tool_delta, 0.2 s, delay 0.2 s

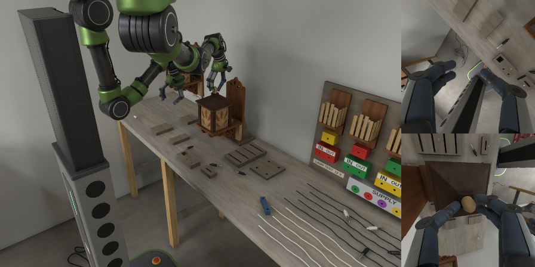R 61 565 1448, -19 97 -17, -72 -26 -64, 29, tips 0 -23 146, 12 23 146, -12 23 147. L -170 596 1392, -34 93 16, 89 37 -26, 44, tips 0 31 145, 12 -30 146, -12 -30 146. Base. Camera 1711, -1 50 87, 100 3 0

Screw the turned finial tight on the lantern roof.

R500500500500500500485t500509500i500494500m500490500 L500500500500500500499t500499500i500500500m500500500 B500500500
